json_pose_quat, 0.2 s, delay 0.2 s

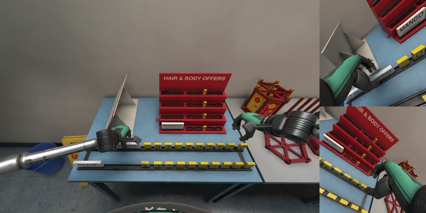R 379 -329 206, 1 0 -100, 100 0 1, 35, tips 15 22 124, 23 72 125, 6 72 125, -10 40 66, -21 39 60. L 409 164 81, 0 0 -100, -100 2 0, 30, tips 15 -25 124, 24 -69 126, 6 -69 126, -10 -41 66, -22 -40 59. Base. Head 0 46. Camera 82 0 669, 69 0 -72, 0 -100 0
{"right": {"position": [0.379, -0.329, 0.206], "rotation": [0.003, 0.706, 0.708, 0.004], "gripper": 0.035, "thumb": [0.015, 0.022, 0.124], "index": [0.023, 0.072, 0.125], "middle": [0.006, 0.072, 0.125], "ring": [-0.010, 0.040, 0.066], "little": [-0.021, 0.039, 0.060]}, "left": {"position": [0.409, 0.164, 0.081], "rotation": [0.001, 0.700, -0.714, 0.000], "gripper": 0.030, "thumb": [0.015, -0.025, 0.124], "index": [0.024, -0.069, 0.126], "middle": [0.006, -0.069, 0.126], "ring": [-0.010, -0.041, 0.066], "little": [-0.022, -0.040, 0.059]}, "base": [0.000, 0.000, 0.000], "head": [0.000, 0.799]}

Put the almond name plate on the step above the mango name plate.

{"right": {"middle": [0.007, 0.072, 0.125]}, "left": {"position": [0.409, 0.164, 0.063], "rotation": [-0.002, 0.706, -0.708, -0.003], "gripper": 0.021, "thumb": [0.015, -0.030, 0.125], "index": [0.024, -0.060, 0.126], "middle": [0.006, -0.061, 0.126], "ring": [-0.010, -0.041, 0.065], "little": [-0.021, -0.040, 0.059]}}
